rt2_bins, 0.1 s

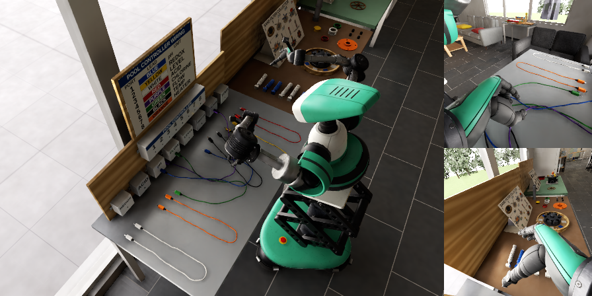R 495 -400 263, 70 1 -71, 0 -100 0, 96, tips 15 -12 123, 21 106 124, 4 106 125, -13 107 122, -28 104 102. L 416 202 106, 38 49 -79, 78 -63 -2, 13, tips 15 -27 124, 15 -67 125, 6 -44 74, -10 -40 66, -22 -39 60. Base. Camera -14 975 1353, 32 -52 -79, -85 -53 0

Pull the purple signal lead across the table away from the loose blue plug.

0 128 128 128 128 128 128 0 128 128 128 128 128 128 128 128 128 128 128 128 128 128 128 127 126 120 128 128 131 221 128 128 128 128 128 128 128 128 128 128 128 128 128 128 128 128 128 128
